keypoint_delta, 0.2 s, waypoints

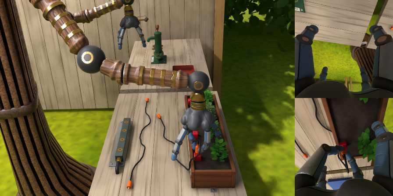R 155 798 1094, -1 100 -8, 51 -6 -86, 11, tips 0 -17 179, 115 0 177, 2 14 177, -116 0 177. L -146 666 2119, 0 100 0, 78 0 -63, 195, tips 0 110 179, 110 0 179, 0 -110 179, -110 0 179. Base. Camera 1731, -3 46 89, 100 6 0

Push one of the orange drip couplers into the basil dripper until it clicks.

R499496498506499490495500509t500521487i500500500m497474484r499500500 L500499499500500500501502501 B500500499
